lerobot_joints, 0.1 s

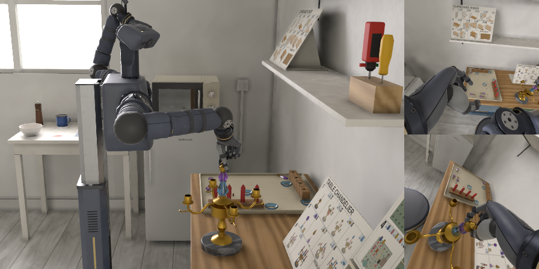R joints 41 97 -41 124 118 -60 -42, 371 -320 308, -1 -2 -100, 42 91 -2, 2, tips 0 35 124, 29 60 125, 7 45 69, -10 42 62, -22 41 56. L joints 82 126 -8 101 148 -106 49, 120 380 686, 17 -62 -77, -97 -26 -1, 27, tips 15 -18 124, 15 -76 125, 6 -44 74, -10 -40 66, -21 -39 59. Torso joints 744. Base. Camera 108 -1798 829, 12 96 -26, 99 -12 1
{"right_j1.pos": 41.5, "right_j2.pos": 96.6, "right_j3.pos": -40.6, "right_j4.pos": 124.2, "right_j5.pos": 117.9, "right_j6.pos": -60.0, "right_j7.pos": -41.8, "right_grip.pos": 2, "right_thumb_x.pos": -0.2, "right_thumb_y.pos": 35.5, "right_thumb_z.pos": 124.1, "right_index_x.pos": 29.0, "right_index_y.pos": 59.7, "right_index_z.pos": 125.0, "right_middle_x.pos": 6.6, "right_middle_y.pos": 44.8, "right_middle_z.pos": 69.1, "right_ring_x.pos": -9.7, "right_ring_y.pos": 42.0, "right_ring_z.pos": 62.3, "right_little_x.pos": -21.8, "right_little_y.pos": 40.7, "right_little_z.pos": 56.1, "left_j1.pos": 81.9, "left_j2.pos": 126.2, "left_j3.pos": -7.8, "left_j4.pos": 101.2, "left_j5.pos": 148.0, "left_j6.pos": -106.3, "left_j7.pos": 49.0, "left_grip.pos": 28, "left_thumb_x.pos": 14.7, "left_thumb_y.pos": -17.9, "left_thumb_z.pos": 124.0, "left_index_x.pos": 15.4, "left_index_y.pos": -75.7, "left_index_z.pos": 125.2, "left_middle_x.pos": 6.4, "left_middle_y.pos": -43.9, "left_middle_z.pos": 74.3, "left_ring_x.pos": -10.0, "left_ring_y.pos": -40.2, "left_ring_z.pos": 66.0, "left_little_x.pos": -21.4, "left_little_y.pos": -39.4, "left_little_z.pos": 59.2, "t1.pos": 744.2, "forward.pos": 0.0, "left.pos": 0.0, "turn_left.pos": 0.0}

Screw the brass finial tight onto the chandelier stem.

{"right_j1.pos": 41.5, "right_j2.pos": 96.6, "right_j3.pos": -40.6, "right_j4.pos": 124.2, "right_j5.pos": 117.9, "right_j6.pos": -60.0, "right_j7.pos": -41.8, "right_grip.pos": 0, "right_thumb_x.pos": 8.4, "right_thumb_y.pos": 40.1, "right_thumb_z.pos": 124.2, "right_index_x.pos": 24.0, "right_index_y.pos": 53.7, "right_index_z.pos": 123.0, "right_middle_x.pos": 6.6, "right_middle_y.pos": 44.8, "right_middle_z.pos": 68.8, "right_ring_x.pos": -9.7, "right_ring_y.pos": 41.9, "right_ring_z.pos": 62.0, "right_little_x.pos": -21.4, "right_little_y.pos": 40.7, "right_little_z.pos": 55.7, "left_j1.pos": 81.9, "left_j2.pos": 126.2, "left_j3.pos": -7.8, "left_j4.pos": 101.2, "left_j5.pos": 148.0, "left_j6.pos": -106.3, "left_j7.pos": 49.0, "left_grip.pos": 28, "left_thumb_x.pos": 14.6, "left_thumb_y.pos": -18.0, "left_thumb_z.pos": 124.0, "left_index_x.pos": 15.5, "left_index_y.pos": -75.0, "left_index_z.pos": 125.2, "left_middle_x.pos": 6.4, "left_middle_y.pos": -43.9, "left_middle_z.pos": 74.4, "left_ring_x.pos": -10.0, "left_ring_y.pos": -40.2, "left_ring_z.pos": 65.4, "left_little_x.pos": -20.7, "left_little_y.pos": -39.6, "left_little_z.pos": 59.3, "t1.pos": 744.2, "forward.pos": 0.0, "left.pos": 0.0, "turn_left.pos": 0.0}
